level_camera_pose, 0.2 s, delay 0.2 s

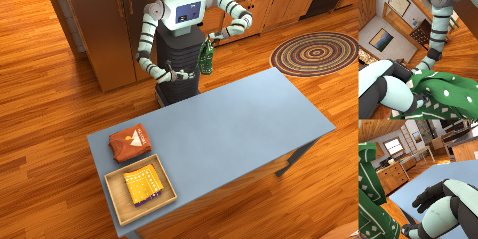R 97 1062 1099, 52 31 80, 84 0 -55, 31, tips 12 17 104, 18 61 105, 3 61 105. L 205 936 1191, -29 96 0, 96 29 0, 0, tips 13 -36 103, 18 -48 105, 3 -47 104. Base. Camera 2098, 2 82 57, 100 -3 0
R524766525552531580584500445031t500500500i500500500m500500500 L551734548471596500596529500000t500500500i500500500m500500500 B500500500

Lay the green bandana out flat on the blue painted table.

R528768532553531579583500445031 Lt501487495i499511496m500505498
